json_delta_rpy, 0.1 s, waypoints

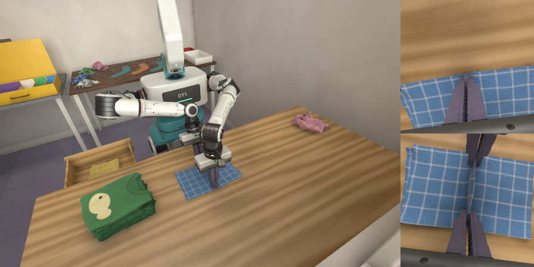R 440 -52 817, 35 -1 -94, -4 -100 -1, 5. L 556 -56 814, 1 1 -100, -3 -100 -1, 3. Base. Camera 1015 -308 1450, -74 33 -59, 45 89 -6

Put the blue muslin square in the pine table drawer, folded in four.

{"right": {"position": {"x": 0.3, "y": -0.1, "z": -1.0}, "rotation": {"roll": -0.5, "pitch": 0.2, "yaw": 0.0}, "grip": 0.05}, "left": {"position": {"x": -0.2, "y": 0.3, "z": -2.0}, "rotation": {"roll": -0.5, "pitch": 0.3, "yaw": -0.5}, "grip": 0.00}}
